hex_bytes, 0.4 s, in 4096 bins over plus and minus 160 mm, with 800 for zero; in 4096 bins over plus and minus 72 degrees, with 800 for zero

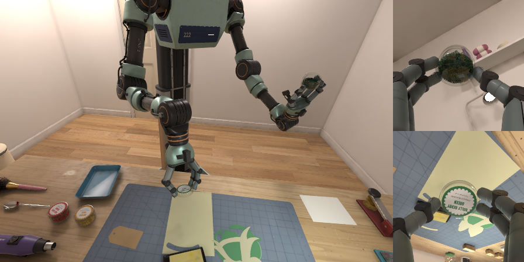R -20 437 388, 13 96 -26, 79 6 60, 48, tips 0 -33 145, 12 32 146, -12 32 146. L 377 162 586, -16 -83 -53, -89 35 -28, 41, tips 0 27 144, 12 -33 147, -12 -30 146. Camera 542, 2 51 86, 100 -4 0

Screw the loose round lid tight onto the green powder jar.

455BD26947AD7BC6AEBCB8008008008008008008008008007FB7FE7FF800800800CA2800800800800800800800800800
